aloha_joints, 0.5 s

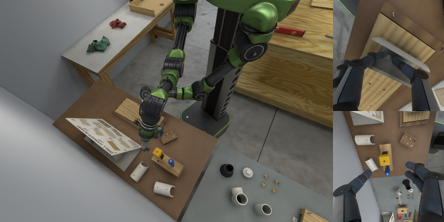R joints -38 69 48 -13 -79 -162, 692 223 1184, 0 0 -100, -95 -30 0, 74, tips 0 -46 145, 12 45 147, -12 45 147. L joints -35 28 76 -37 -95 -109, 580 -46 895, -5 -1 -100, 72 69 -4, 51, tips 0 16 146, 12 -16 147, -12 -89 139. Torso joints 642. Base. Camera 744 519 1907, -24 -46 -86, -78 62 -11
[-0.603, 0.497, 1.329, -0.651, -1.667, -1.900, 0.40, 0.000, 0.016, 0.146, 0.012, -0.016, 0.147, -0.012, -0.089, 0.139, -0.661, 1.203, 0.846, -0.226, -1.382, -2.823, 0.59, 0.000, -0.046, 0.145, 0.012, 0.045, 0.147, -0.012, 0.045, 0.147, 0.642, 0.000, 0.000, 0.000]

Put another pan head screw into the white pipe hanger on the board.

[-0.536, 0.454, 1.540, -0.658, -1.753, -2.051, 0.41, 0.000, 0.016, 0.145, 0.012, -0.016, 0.147, -0.012, -0.089, 0.139, -0.662, 1.203, 0.847, -0.228, -1.382, -2.823, 0.59, 0.000, -0.046, 0.145, 0.012, 0.045, 0.147, -0.012, 0.045, 0.147, 0.642, 0.000, 0.000, 0.000]
